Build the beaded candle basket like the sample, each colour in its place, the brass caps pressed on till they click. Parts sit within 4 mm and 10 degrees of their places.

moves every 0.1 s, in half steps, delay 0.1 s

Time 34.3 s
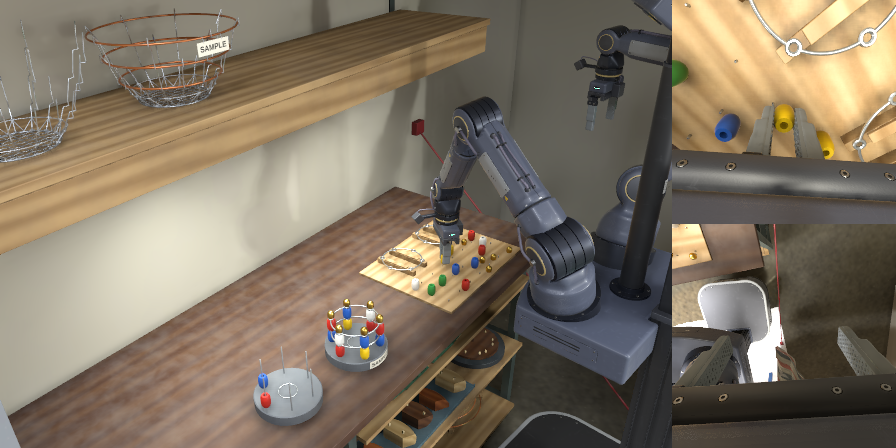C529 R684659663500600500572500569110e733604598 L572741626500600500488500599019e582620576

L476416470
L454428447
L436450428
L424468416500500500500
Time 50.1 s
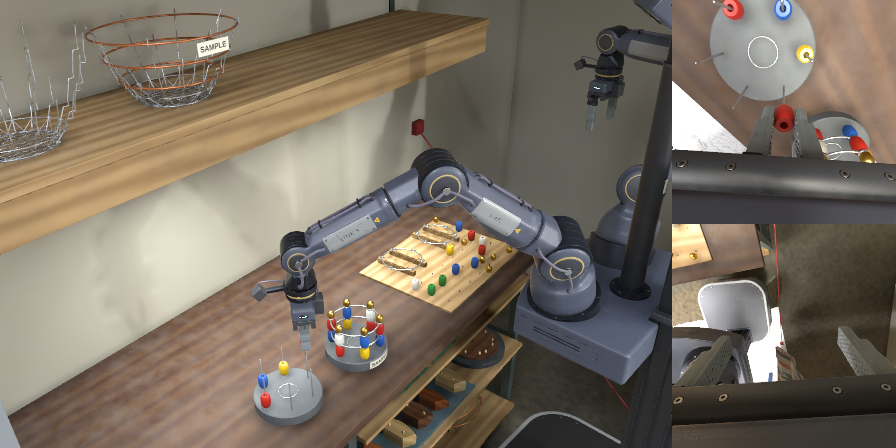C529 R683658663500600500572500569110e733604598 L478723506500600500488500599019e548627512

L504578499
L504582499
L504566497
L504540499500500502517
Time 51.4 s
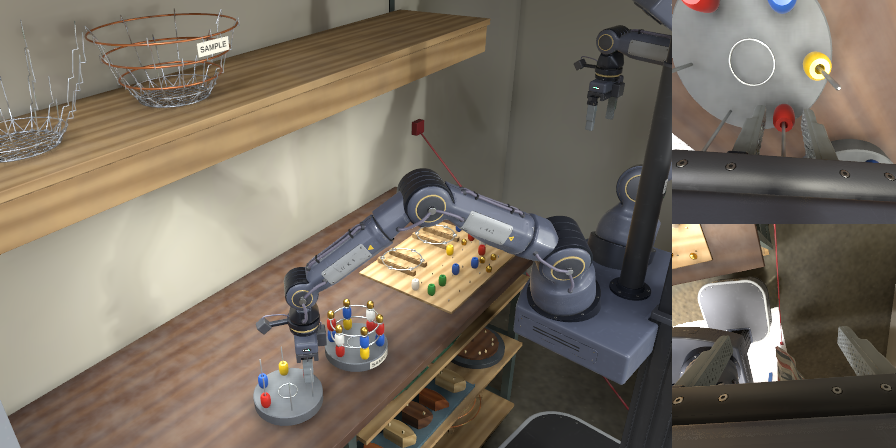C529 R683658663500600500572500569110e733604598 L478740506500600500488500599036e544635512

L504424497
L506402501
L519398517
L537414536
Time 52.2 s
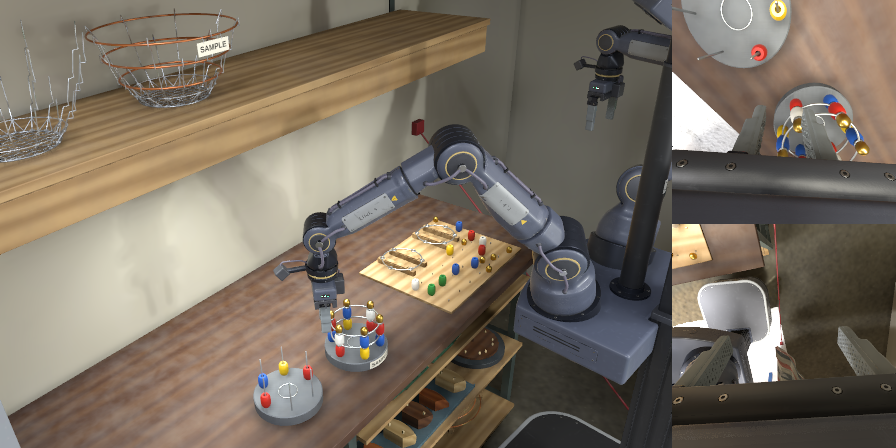C529 R684658663500600500572500569110e733604598 L492715522500600500488500599036e560613516

L582504585
L582504585
L582504583
L582504583
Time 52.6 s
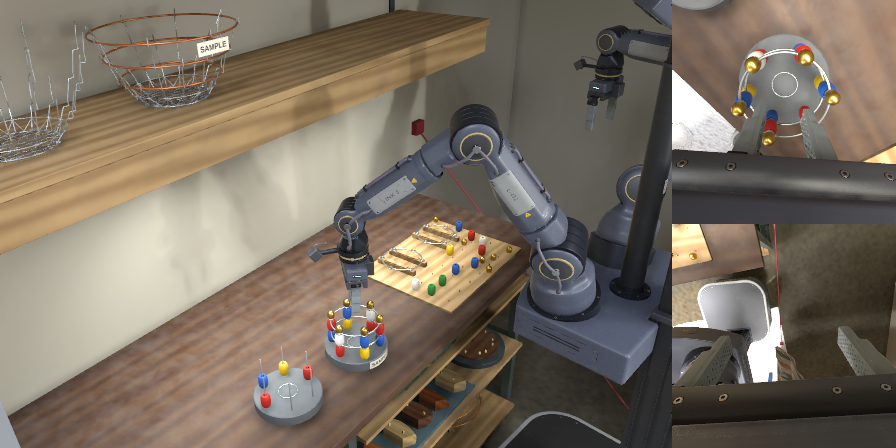C529 R684658663500600500572500569110e733604598 L509716539500600500488500599036e569606519

L582506583
L582506583
L580512581
L582516583
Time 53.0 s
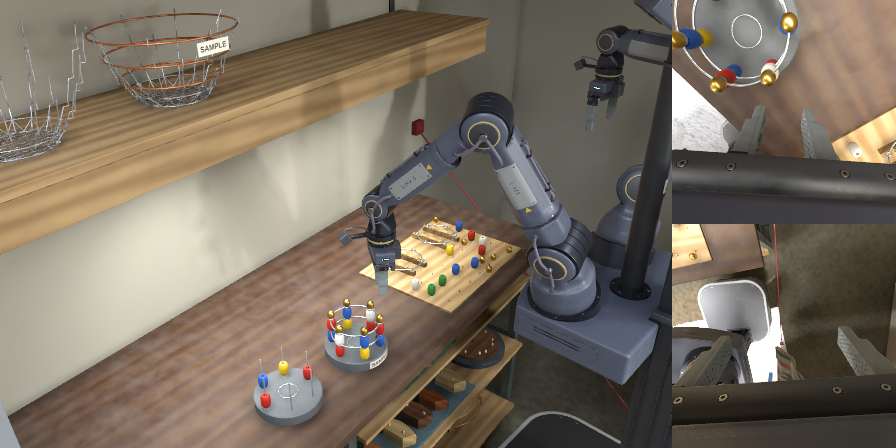C529 R684658663500600500572500569110e733604598 L526717557500600500488500599036e574603524

L582520581
L580522581
L582524583
L579524579
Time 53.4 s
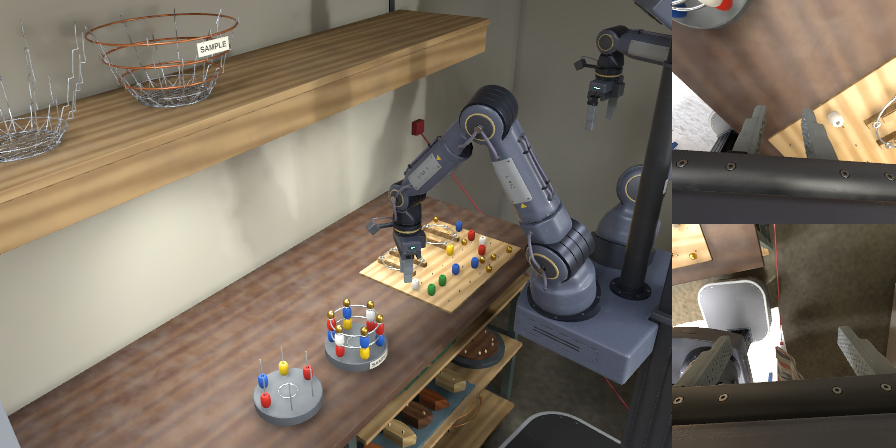C529 R684658663500600500572500569110e733604598 L542721574500600500488500599036e576602533

L580524581e495518572
L578524581
L580524581
L580524581
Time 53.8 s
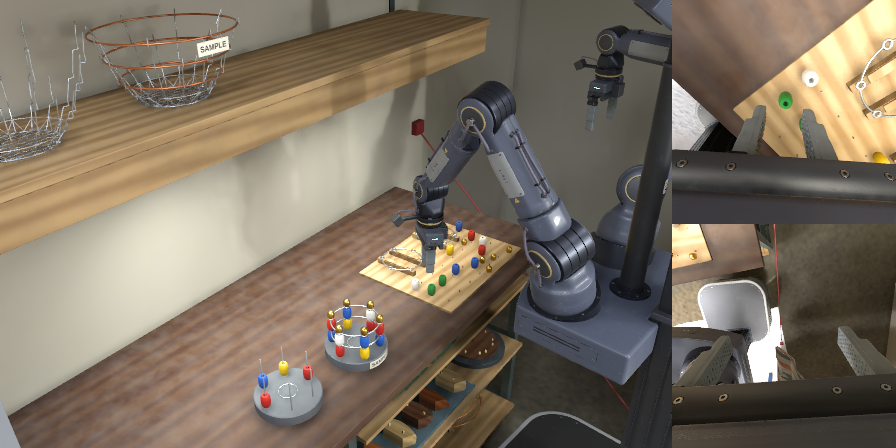C529 R684658663500600500572500569110e733604598 L558726591500600500488500599036e578604546

L582526581
L577528576
L565530566
L552532554
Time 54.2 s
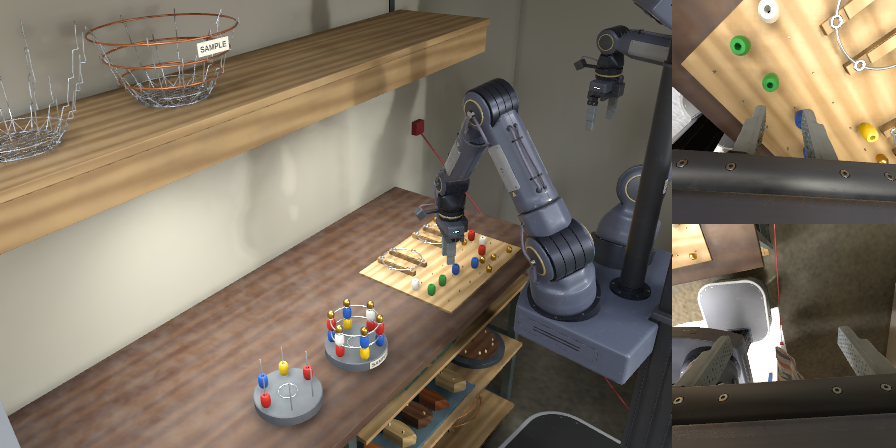C529 R684659663500600500572500569110e733604598 L574732608500600500488500599036e584608562

L532530531
L517524513
L505514503
hold
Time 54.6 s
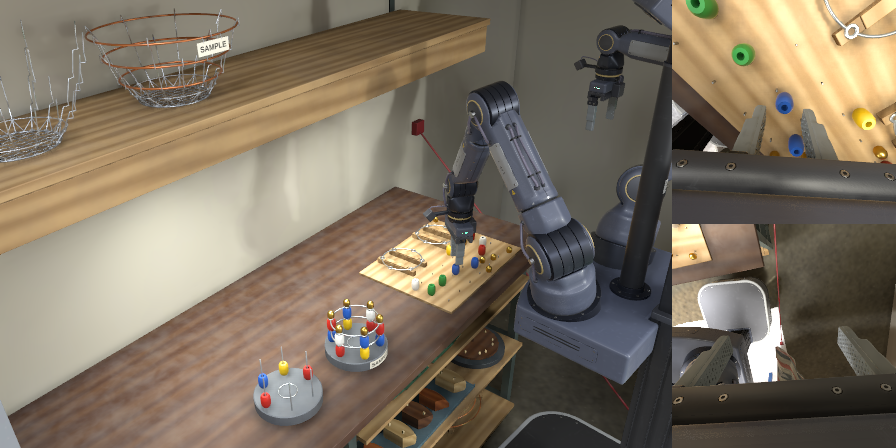C529 R684659663500600500572500569110e733604598 L578736612500600500488500599036e586611569

hold
L501500496
L501504496
L502520498
L500540498
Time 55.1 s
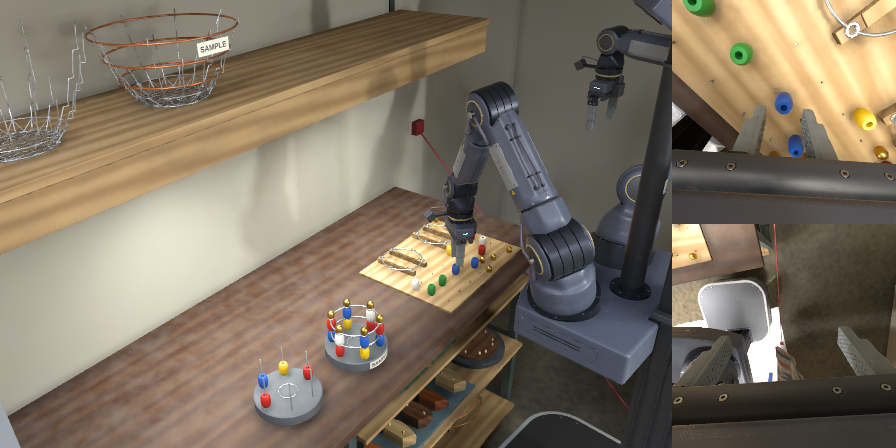C529 R684658663500600500572500569110e733604598 L578738612500600500488500599036e586612570

L500546498
L500538498
L499520496
L501508496
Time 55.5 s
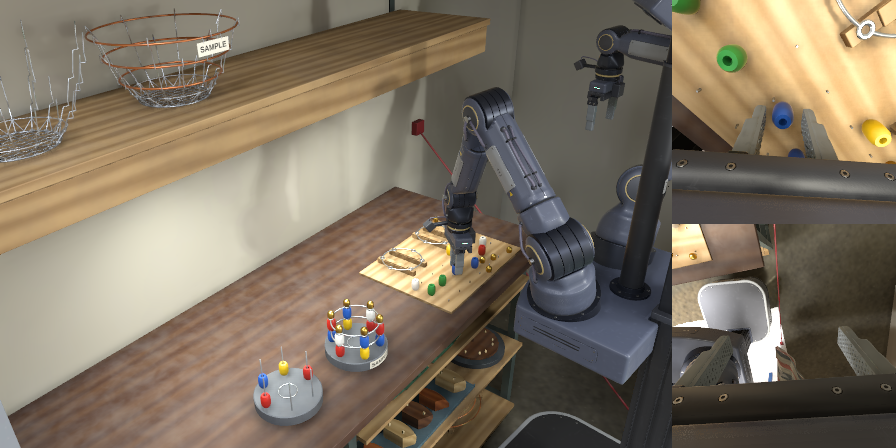C529 R684659663500600500572500569110e733604598 L578745613500600500488500599036e585616575

hold
L502500498500500500474
hold
hold
hold
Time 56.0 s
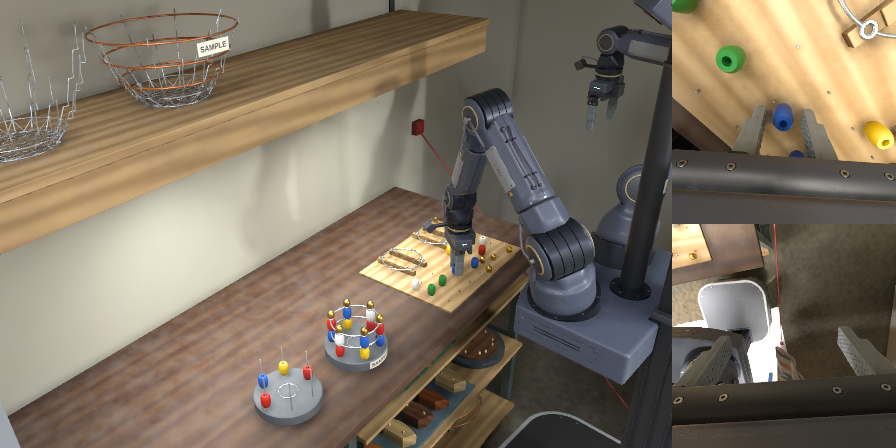C529 R684659663500600500572500569110e733604598 L578745613500600500488500599035e585616575

hold
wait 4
L499502496
hold
L499502494
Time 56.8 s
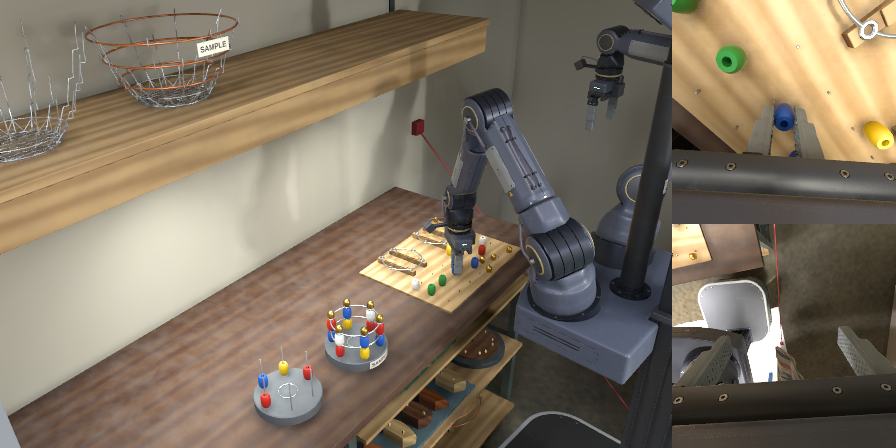C529 R684659663500600500572500569110e733604598 L578745612500600500488500599019e585616575

hold
L499502496
hold
L500500498
L502484498
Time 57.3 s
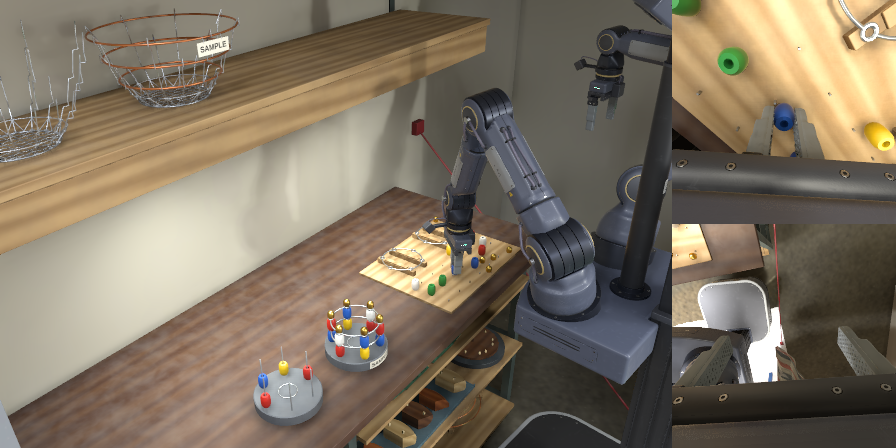C529 R684659663500600500572500569110e733604598 L578745612500600500488500599019e585616574

L499462496
L491432485
L481416471
L460426446
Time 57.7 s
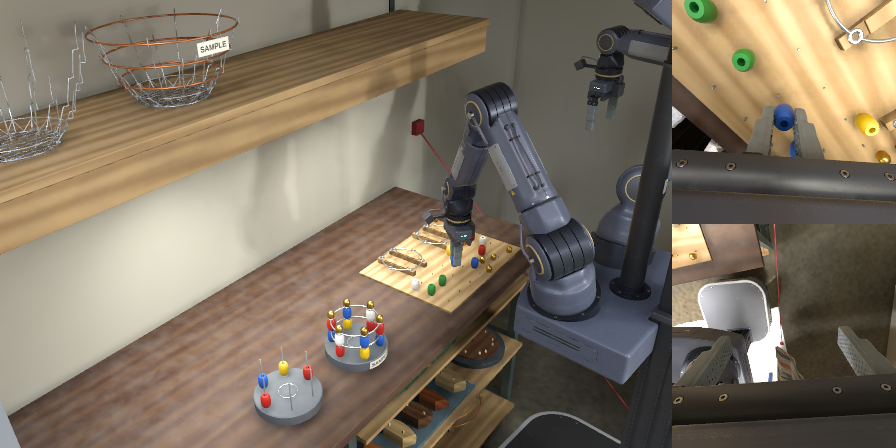C529 R684659663500600500572500569110e733604598 L576733610500600500488500599019e586609564

L442446425
L431466413e460486424
L431472409
L431476409
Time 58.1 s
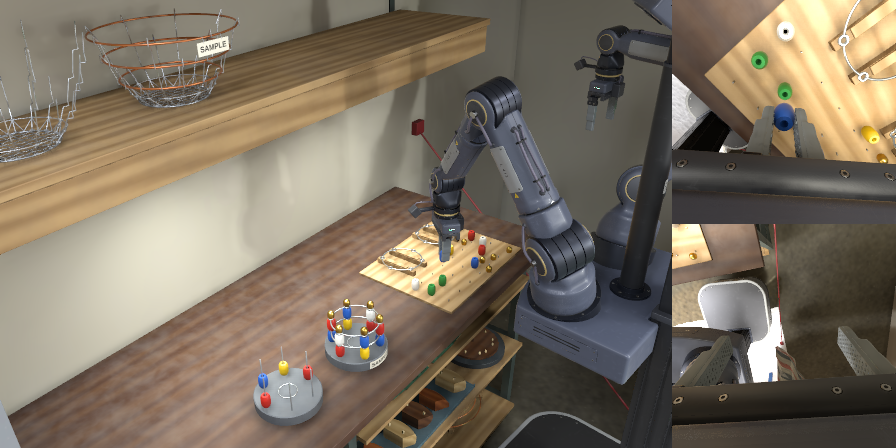C529 R684659663500600500572500569110e733604598 L563724594500600500488500599019e581603546

L431474409
L431476411
L429474409
L431476411
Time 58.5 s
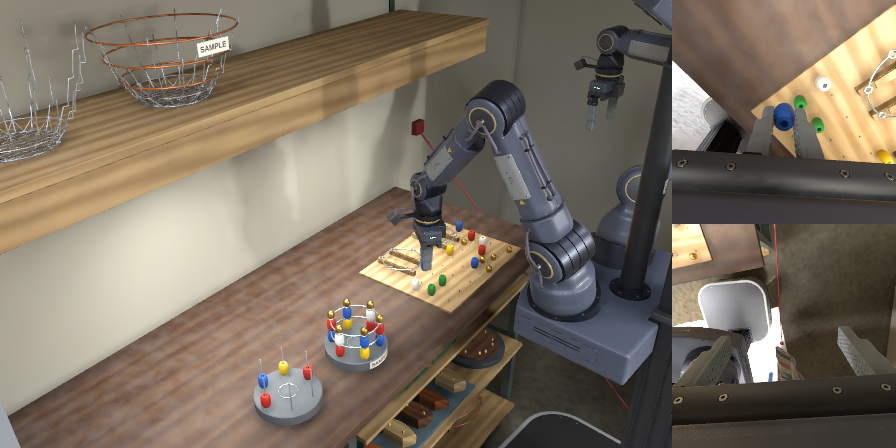C529 R684658663500600500572500569110e733604598 L548718575500600500488500599019e579600530

L431476411
L431476413
L431476411
L431482411
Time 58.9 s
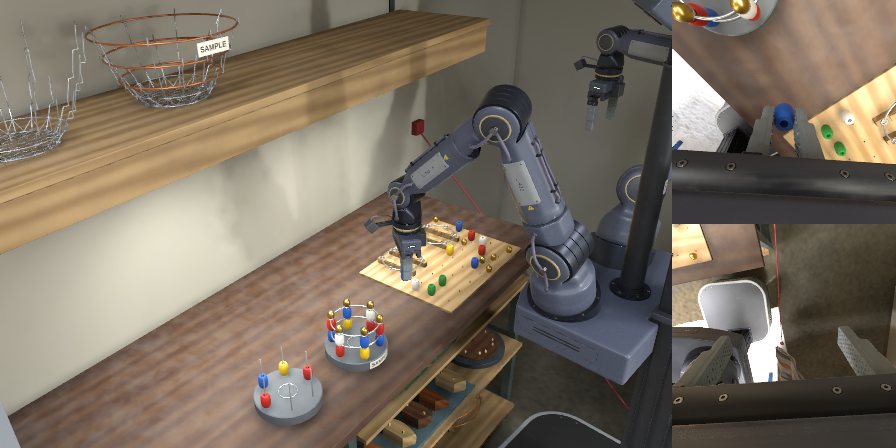C529 R684658663500600500572500569110e733604598 L533713557500600500488500599019e580600520

L431488411
L429498409
L428504407
L428510407
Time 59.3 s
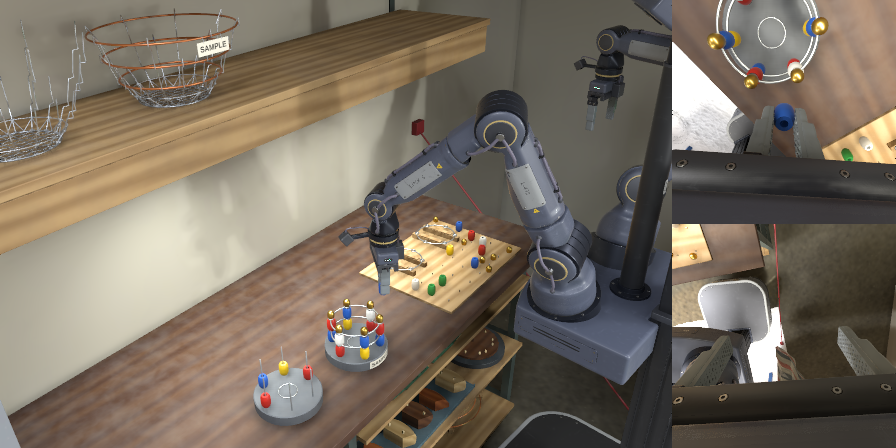C529 R684658663500600500572500569110e733604598 L519712539500600500488500599019e577602517

L428512407
L431512409
L431512411
L431512411
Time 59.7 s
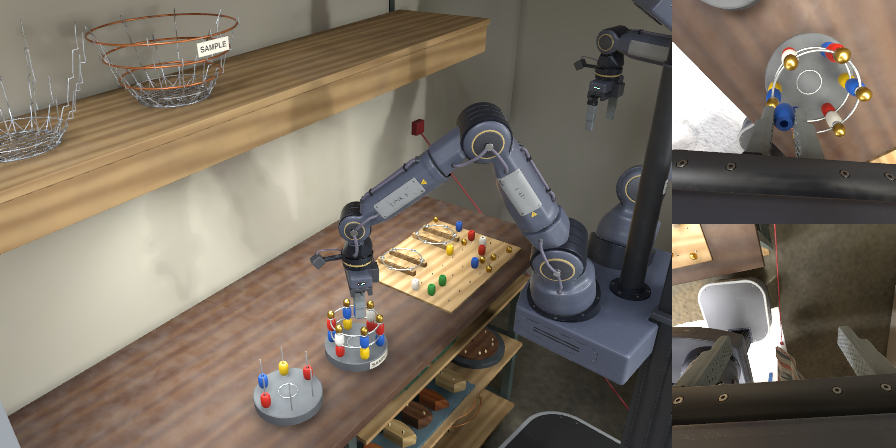C529 R684658663500600500572500569110e733604598 L504714520500600500488500599019e568607515

L431512411
L431512411
L434510414
L441508423
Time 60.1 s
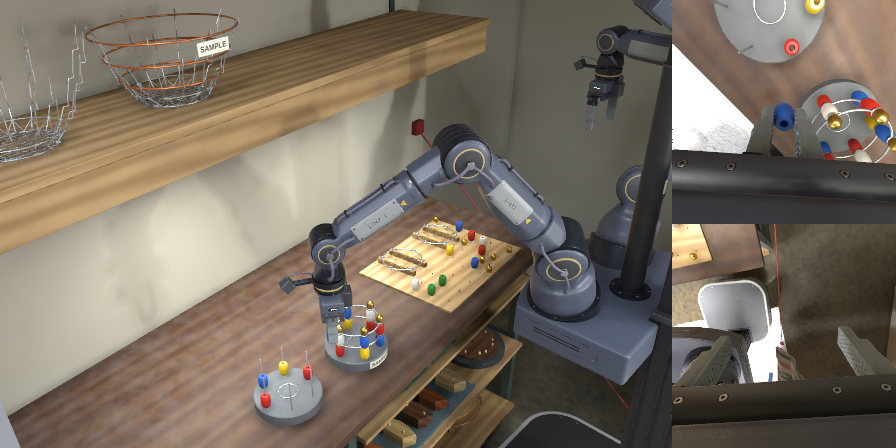C529 R683658663500600500572500569110e733604598 L489716502500600500488500599019e557617512

L451508434
L468506457
L481504473
L494502487
